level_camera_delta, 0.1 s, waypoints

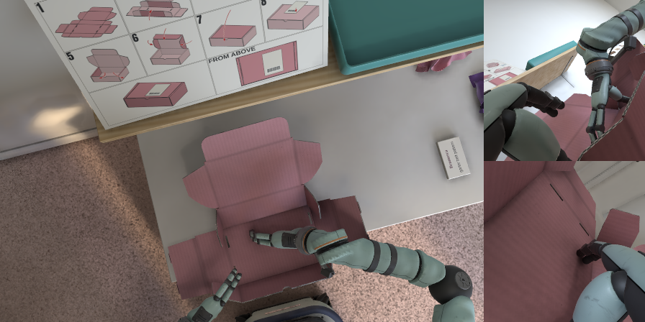R 97 1187 -74, -2 98 20, -100 -1 -3, 81, tips 13 -31 89, 18 110 89, 4 111 90. L -34 1105 -189, 43 70 57, -42 72 -56, 81, tips 12 12 103, 18 -89 104, 4 -90 105. Base. Camera 1184, 0 100 9, 100 0 0

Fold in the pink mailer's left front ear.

R501507500499500499500t504501502i500498502m503495503 L537486527500526499500t500499501i500500500m500500500 B500500500
